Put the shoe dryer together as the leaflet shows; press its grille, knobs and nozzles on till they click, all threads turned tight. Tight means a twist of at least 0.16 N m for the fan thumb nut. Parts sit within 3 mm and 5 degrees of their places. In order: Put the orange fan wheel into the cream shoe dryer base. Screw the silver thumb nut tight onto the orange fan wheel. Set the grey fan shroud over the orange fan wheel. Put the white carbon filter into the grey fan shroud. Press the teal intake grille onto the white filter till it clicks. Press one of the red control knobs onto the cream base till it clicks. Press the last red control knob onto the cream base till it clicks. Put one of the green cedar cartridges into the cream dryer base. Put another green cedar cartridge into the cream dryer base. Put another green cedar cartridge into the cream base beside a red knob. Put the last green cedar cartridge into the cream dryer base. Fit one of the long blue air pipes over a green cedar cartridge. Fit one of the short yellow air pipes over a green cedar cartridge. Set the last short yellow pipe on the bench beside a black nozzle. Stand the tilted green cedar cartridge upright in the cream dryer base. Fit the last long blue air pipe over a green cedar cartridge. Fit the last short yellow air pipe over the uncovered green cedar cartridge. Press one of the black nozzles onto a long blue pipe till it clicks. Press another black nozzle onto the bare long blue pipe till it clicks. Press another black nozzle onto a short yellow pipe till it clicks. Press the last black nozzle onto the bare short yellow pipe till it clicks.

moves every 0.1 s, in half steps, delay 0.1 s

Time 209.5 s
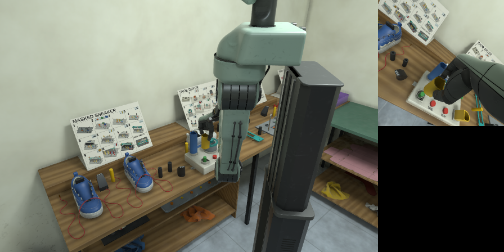C528 R517678555500600501440500580019t521529649i521581650m508554576r487552567e532662459

R506560502
R503550500502500501500
R501534498
R500520500
R500510500
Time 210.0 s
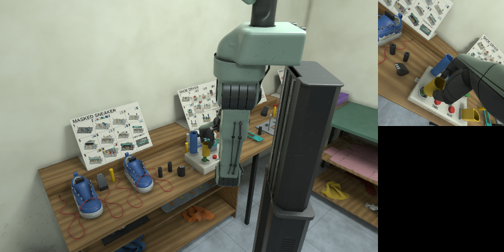C528 R518692556500600501440499580019t521529649i521581650m508554576r487552567e532663454

hold
R500500500
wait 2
R496518499501498498500
R494536498
R496532499500498500500t501519495
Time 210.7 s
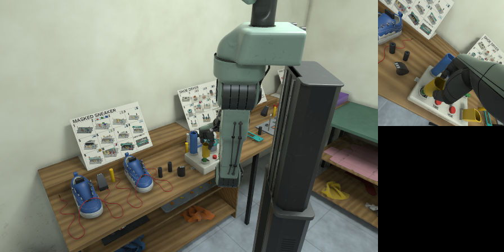C528 R518694556500600501439499579019t521529649i521581650m508554576r487552567e532663453

R500518500
R500514500
R500516500
R500522500
R500526500
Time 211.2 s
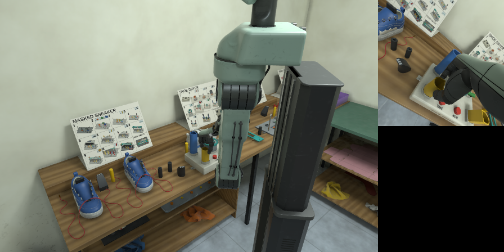C528 R517701556500600501439499579019t520529649i521581650m508554576r487552567e532664451

R500518500
hold
hold
hold
R500470500
